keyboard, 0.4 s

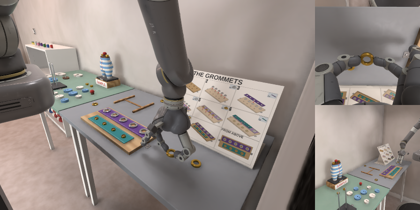R 51 382 451, 1 100 -1, -70 1 71, 28, tips 0 -28 158, 30 107 171, 0 24 160, -30 114 166. Camera 435, 1 41 91, 100 -1 0

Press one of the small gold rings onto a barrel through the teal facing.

> a71 w54 q16 x15
